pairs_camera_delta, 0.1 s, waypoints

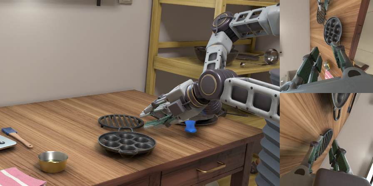R 29 94 1562, -91 29 30, -35 -92 -17, 31. L 51 58 1188, -59 34 74, 56 83 7, 38. Camera 499, 8 -97 -23

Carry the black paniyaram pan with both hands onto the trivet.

R: position x=-11 y=-6 z=-14 rotation rx=+6.5 ry=-20.6 rz=-2.1 | L: position x=-29 y=+66 z=+14 rotation rx=-6.2 ry=+3.7 rz=+23.8
